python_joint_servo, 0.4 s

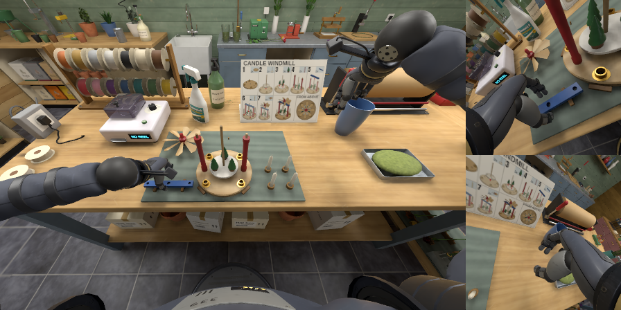R joints 105 64 -84 107 67 -94 68, 548 -358 260, 0 0 -100, 87 -50 0, 35, tips 15 22 124, 24 72 125, 6 72 125, -10 41 66, -21 39 59. L joints 74 67 -88 137 40 -74 75, 436 214 50, 0 0 -100, -100 4 0, 42, tips 15 -18 125, 24 -75 126, 6 -75 126, -10 -40 66, -21 -39 59. Torso joints 715. Base. Head -3 49. Camera 128 -4 523, 66 -3 -75, -5 -100 0
right.servo_j([1.833, 1.119, -1.458, 1.859, 1.164, -1.648, 1.180])
right.gripper.move(0.035)
right.move_thumb(0.015, 0.022, 0.124)
right.move_index(0.024, 0.072, 0.125)
right.move_middle(0.006, 0.072, 0.125)
right.move_ring(-0.010, 0.041, 0.066)
right.move_little(-0.021, 0.039, 0.059)
left.servo_j([1.287, 1.162, -1.544, 2.397, 0.698, -1.289, 1.314])
left.gripper.move(0.042)
left.move_thumb(0.015, -0.018, 0.125)
left.move_index(0.024, -0.075, 0.126)
left.move_middle(0.006, -0.075, 0.126)
left.move_ring(-0.010, -0.040, 0.066)
left.move_little(-0.021, -0.039, 0.059)
torso.move(0.715)
base.move(0.000, 0.000, 0.000)
head.move(-0.050, 0.849)

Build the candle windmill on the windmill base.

left.servo_j([1.264, 1.154, -1.555, 2.386, 0.672, -1.284, 1.329])
left.gripper.move(0.029)
left.move_thumb(0.015, -0.025, 0.125)
left.move_index(0.024, -0.068, 0.126)
left.move_middle(0.006, -0.068, 0.126)
left.move_little(-0.022, -0.039, 0.059)
head.move(-0.052, 0.848)
